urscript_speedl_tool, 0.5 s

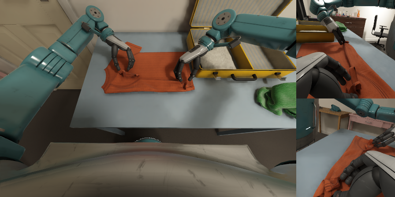R 170 374 267, 2 85 -53, -100 0 -3, 26, tips 15 26 124, 21 68 125, 4 68 125. L -117 369 327, 2 69 -72, -100 0 -3, 31, tips 15 -24 125, 21 -70 126, 4 -69 125. Base. Head 1 66. Camera 409, 0 91 41, 100 0 0

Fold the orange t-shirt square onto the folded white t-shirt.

speedl(in_tool([-0.034, 0.008, -0.069, 0.00, -0.30, 0.00]), a=5) # right
rq_move(185) # right
set_thumb([0.000, 0.000, 0.000]) # right
set_index([0.000, 0.000, 0.000]) # right
set_middle([0.000, 0.000, 0.000]) # right
speedl(in_tool([-0.020, -0.001, -0.077, 0.04, -0.34, -0.15]), a=5) # left
rq_move(172) # left
set_thumb([0.000, 0.000, 0.000]) # left
set_index([0.000, 0.000, 0.000]) # left
set_middle([0.000, 0.000, 0.000]) # left
set_base([0.000, 0.000, 0.000])
set_head([0.00, 0.00])
